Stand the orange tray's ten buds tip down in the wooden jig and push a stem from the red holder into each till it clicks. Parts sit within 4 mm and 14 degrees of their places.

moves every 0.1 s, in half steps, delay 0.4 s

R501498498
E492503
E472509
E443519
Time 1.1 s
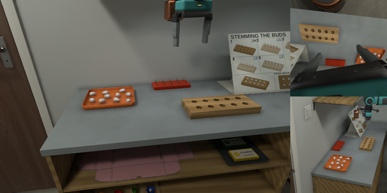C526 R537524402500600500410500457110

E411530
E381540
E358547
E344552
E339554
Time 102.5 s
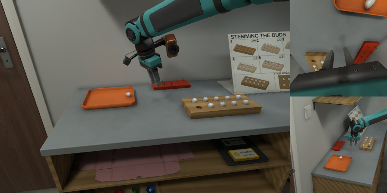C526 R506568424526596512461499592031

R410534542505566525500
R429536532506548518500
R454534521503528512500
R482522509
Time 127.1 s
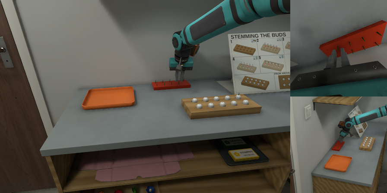C526 R541582469502594535400500505014

hold
hold
hold
hold
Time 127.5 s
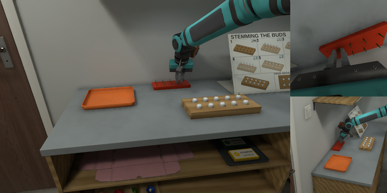C526 R541584469502594535400500505014

hold
R500490500
R501484498
R501474498
R503466495
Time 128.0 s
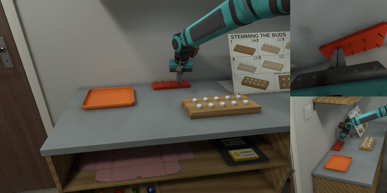C526 R541584469502594535400500505001

R511450485
R524436467
R547430438
R569436411
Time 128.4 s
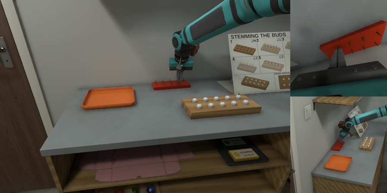C526 R541580469502594535400500505001

R584450394
R587462386
R588474385
R589484383
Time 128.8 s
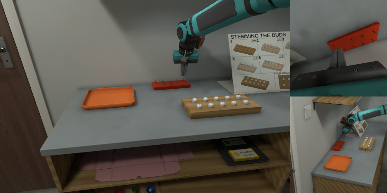C526 R547570462502594535400500505001

R592496382
R589508383
R583524393
R571536408
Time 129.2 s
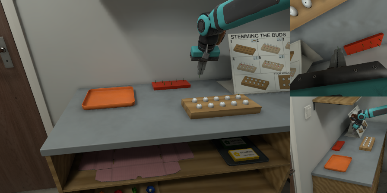C526 R562564441501594535400500505001

R548542437
R528538465
R511526487
R504510495
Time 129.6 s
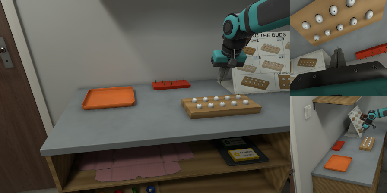C526 R578566421501594535400499505001

hold
hold
hold
R499500497
